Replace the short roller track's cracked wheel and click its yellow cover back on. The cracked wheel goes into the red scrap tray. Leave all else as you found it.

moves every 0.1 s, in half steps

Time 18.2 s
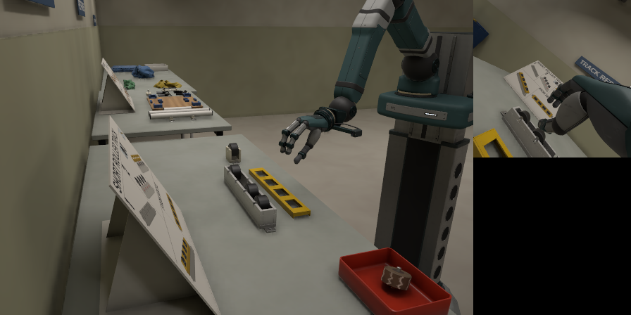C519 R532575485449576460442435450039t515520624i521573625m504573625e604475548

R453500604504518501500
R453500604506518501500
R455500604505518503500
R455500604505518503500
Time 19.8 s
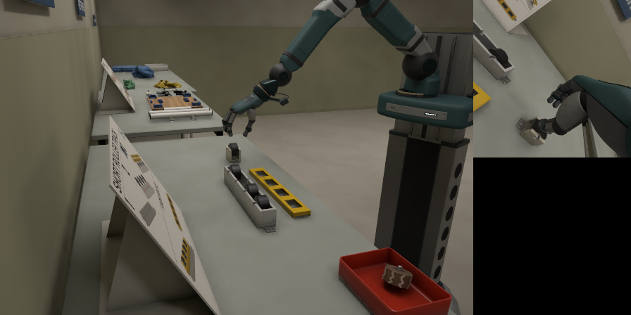C519 R498583563482598510407486467039t515520624i521573625m504574625e593471581

R472512559508508475500
R480510542504504482500
R491504522502502492500
R498500510
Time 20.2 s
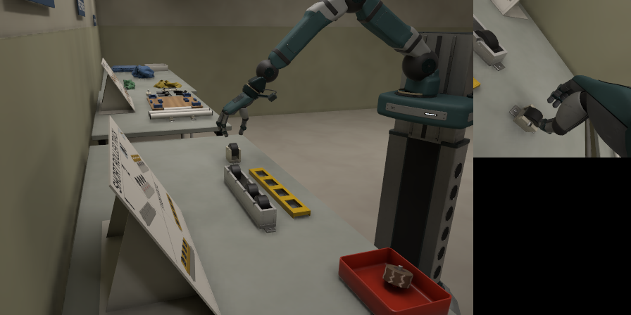C519 R494585572496599514405500470039t515520624i521573625m504574625e589475584

hold
hold
R500514500t500501500i500499500
R500530500t500506499i500496499m501498499
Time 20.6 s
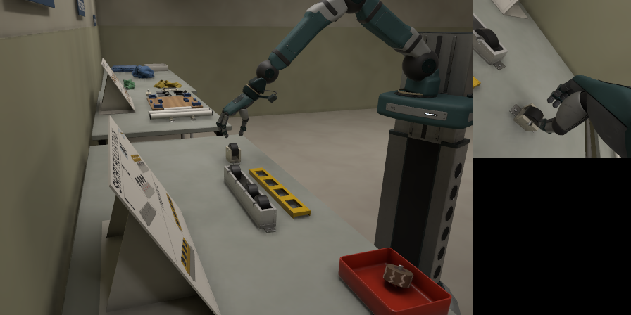C519 R494587572495599514405500470038t515521624i521573625m504573625e589475584

R500540500t500501500i500499500m501500500
R500540500t500506499i500496499m500498499
R500536500t500499501i500501501m500499501
R500530500
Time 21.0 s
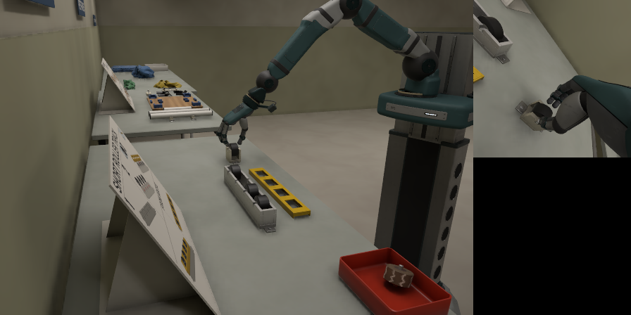C519 R494595572496599514405500470033t515524624i521571625m504572625e585480584

R500518500
Rt500499500
hold
Rt500506500i500493500m500494500
hold
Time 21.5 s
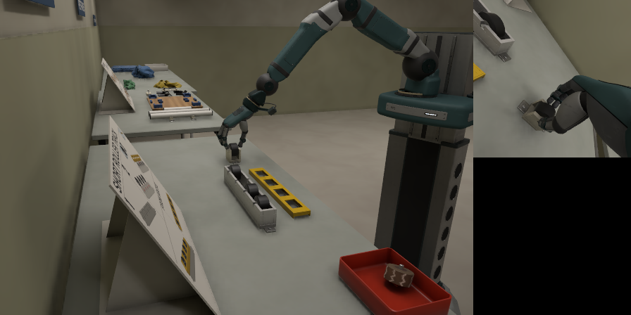C519 R494596572495599514405500470032t515523625i521571626m504570626e584481584

Ri500493500m500494500
Rt500505499i500492499m500494499
Rt500500499i500494499m500496499
Rt500508498i500493498
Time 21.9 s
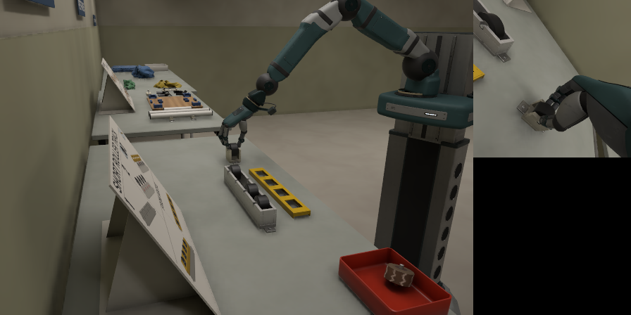C519 R494596572495599514405500470023t515527625i521566626m504565626e584481584

Rt501516496i499489496m500496498
Rt502522494i499485495m500494497
Rt502520494
R502500500m500493497
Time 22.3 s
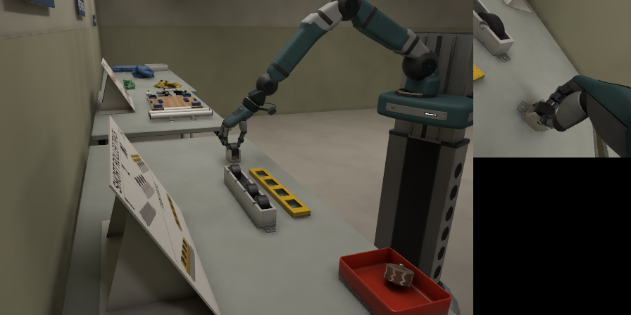C519 R494596572495599514405500470021t515529624i521566626m504565625e584481584

Rt502518494
hold
hold
R502482500
R502464500
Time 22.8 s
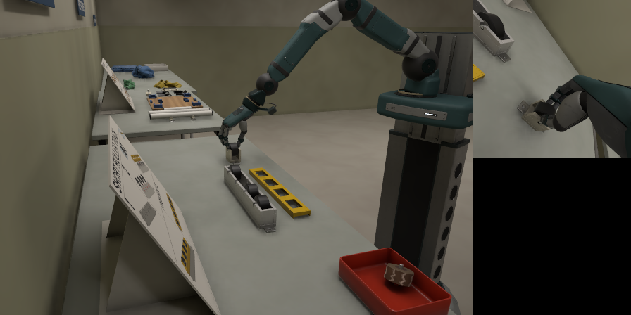C519 R494595572495599514405500470021t515529624i521565626m504565625e585481584

R500446500
R499438494
R503434470496500499500
R506436442494500499500
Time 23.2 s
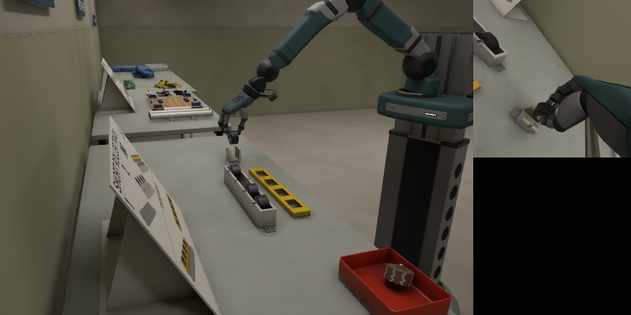C519 R494583570495599513405499470021t515529624i521564626m504565625e590474583

R507454417490498498500
R509476401488498497500
R510492396486500497500
R511498394486500497500
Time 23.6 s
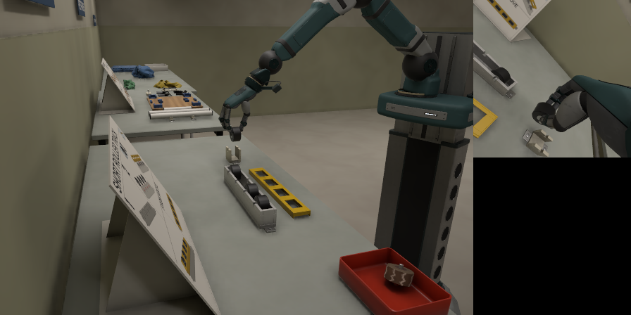C519 R496577551497600505405499469021t515529624i521564626m504565625e593472576

R511500392486500497500
R509500391489498495500
R509498391489498495500
R511500392486500497500
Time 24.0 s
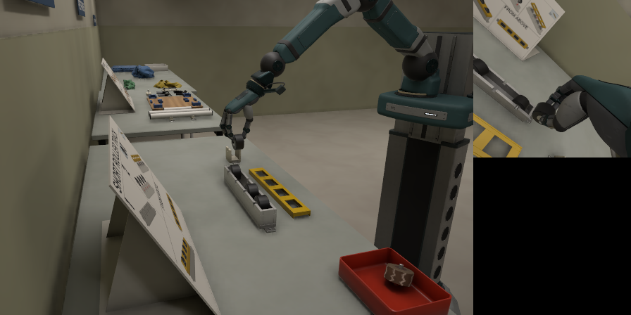C519 R498577528500600497405499469021t515529624i521564626m504565625e593475568

R511500392486502497500
R511504394487502495500
R508520403489500495500
R509538420491500496500
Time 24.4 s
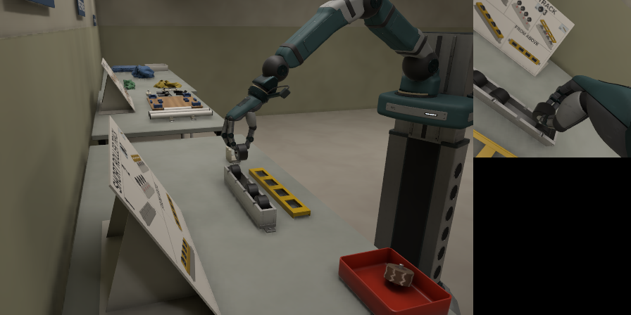C519 R500578507504599488405500470021t515529624i521564626m504565625e592481559

R506544450
R504540476
R501522494
R502508499
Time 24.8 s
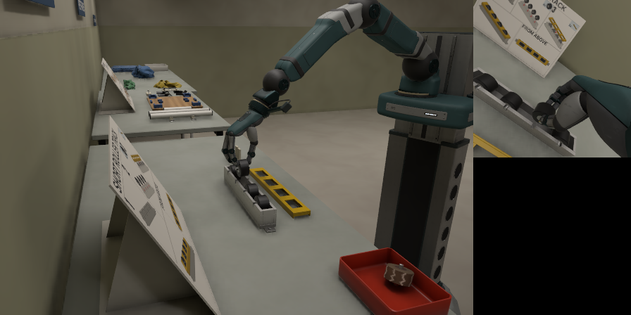C519 R501586500505599486405500470021t515529624i521564626m504565625e590487555

hold
hold
R500508500
R500518500
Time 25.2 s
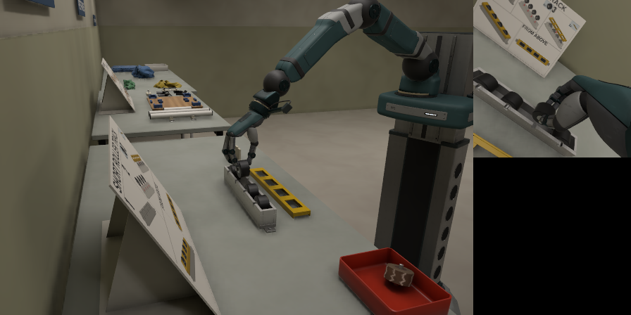C519 R501586500505599486405500470021t515529624i521564626m504565625e590487555

R500524500
R500526500t503518495
R500524500
R500524500
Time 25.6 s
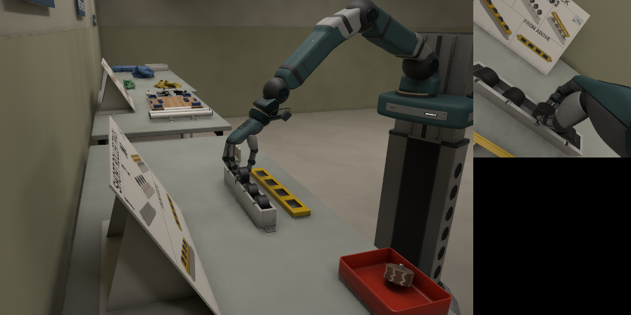C519 R501592500505599486405500470021t515529624i521564626m504565625e588490554

R500524500
R500522500
R500514500
hold
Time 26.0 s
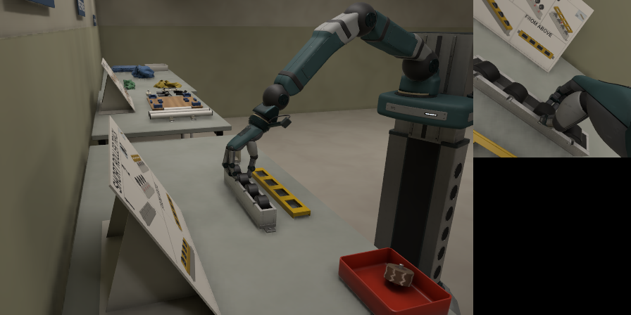C519 R501596500505599486405500470021t516528624i521564626m504564625e587493554

hold
Rt501510498i500493498m500497500
Rt500501500i500500501m500500501
Rt500498500i500502500m500502500
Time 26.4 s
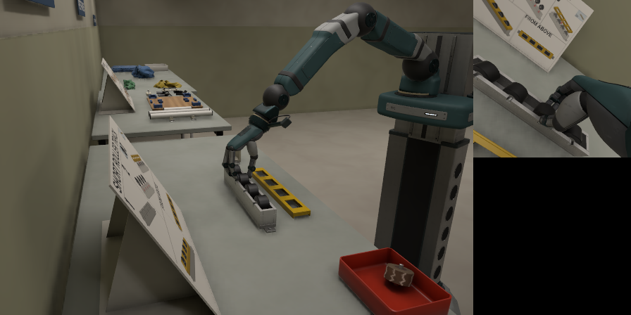C519 R501596500504599486405500470022t516527625i521564626m504564625e587493554

Rt500497500i500504500m500505500
Rt500494499i500509499m500508500
Ri500507499m500510501
Rt500498500i500504500m500510502
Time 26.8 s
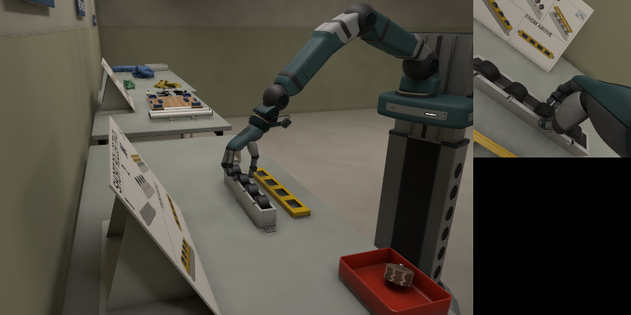C519 R501596500504599486405500470034t515522624i521572625m504569624e587493554

hold
R500490500t500489500i500511500m500512500
R500472500t500487500i500513500
R516460504
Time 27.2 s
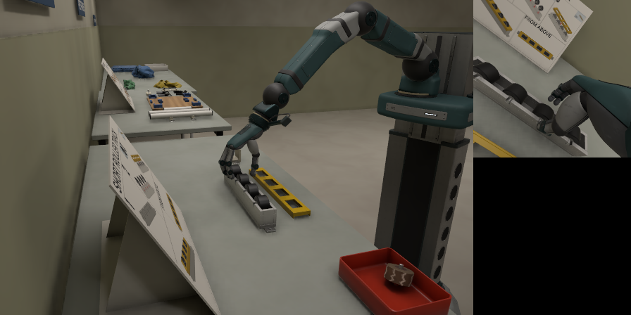C519 R501594500504599486405500470054t515513624i521581626m504583625e588491554

R541456508498500500500i500504500
R569464514496500499500
R588480519
R590508519497500497500
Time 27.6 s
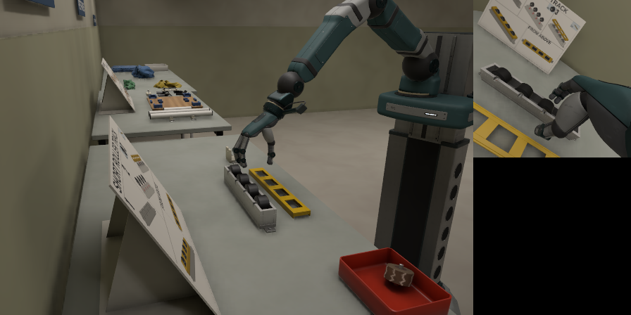C519 R511587502504599484405499470062t515508624i521585626m504585625e595478557

R576534516
R553546510499500498500
R528546504
R510532500
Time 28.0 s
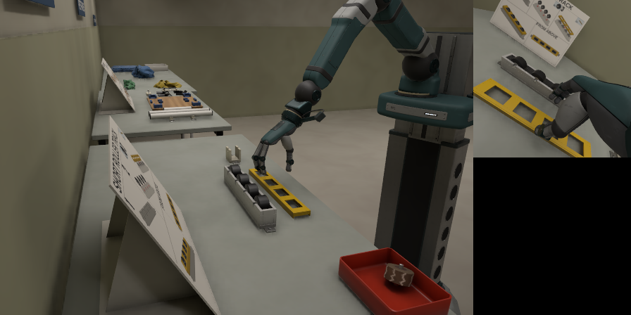C519 R525595505505598482405500470062t515508624i521585626m504585625e597477556

R502516499
hold
hold
R500514502t500502500
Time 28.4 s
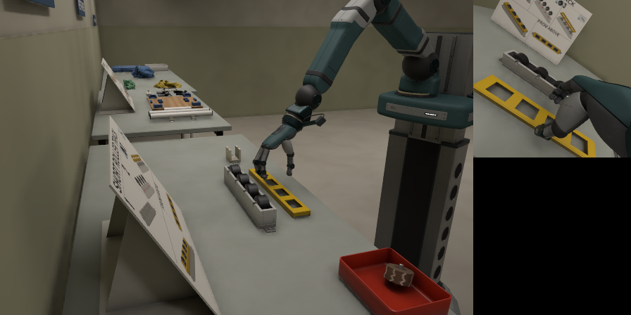C519 R525597505506598482405500470062t515508624i521585626m504585625e597478555

R498528501502498500500t500506500i500498500m500498500
R498538501t500501500i500501500m500500501
R500538500502498500500i500499500m500499500
R500536500
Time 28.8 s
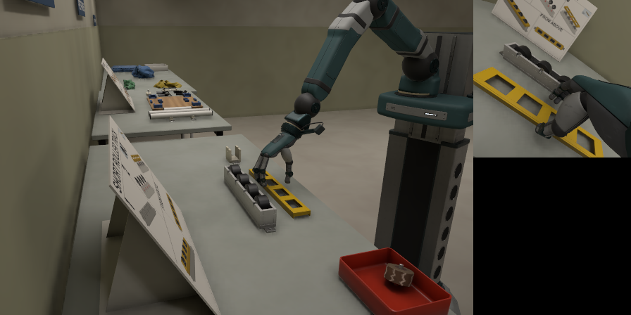C519 R525604505506598484405500469059t515511624i521585626m504585626e594482554

R500528500
R500518500
R500506500
hold
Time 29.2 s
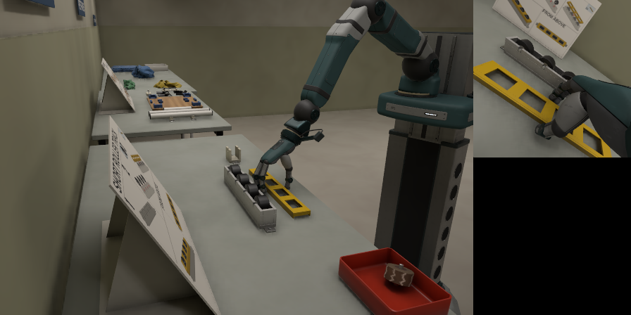C519 R525608505506598484405500469059t515510624i521584626m504584625e592485553

hold
Rt500505500i500496500m500495500
hold
Rt500505500i500495500m500495500
Rt500504500i500495500m500495500
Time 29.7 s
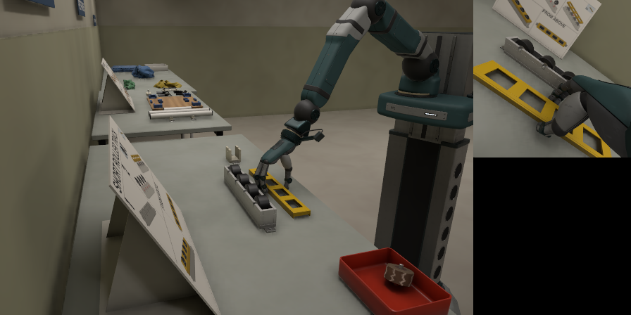C519 R525608505506599484405500469050t515514624i521580626m504579625e592485553

Rt500504500i500495500m500495500
Rt500504500i500494500m500495500
Rt500502500i500498500m500499500
Rt500509499i500495499m500499500
Rt501515498i500492498m500497499
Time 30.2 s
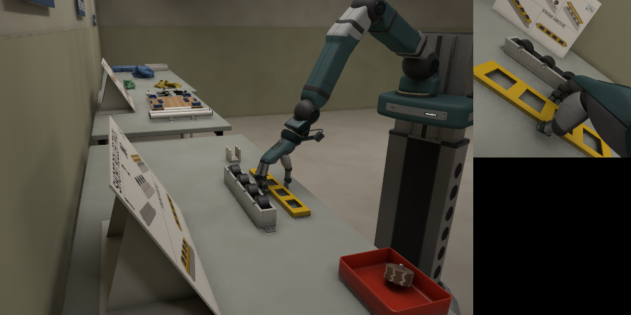C519 R525608505506599484405500469046t515515625i521576626m504576625e592485553

Rt501517497i500491498m500496499
R500498500t501517497i499489498m500494499
R500484500
R500464500
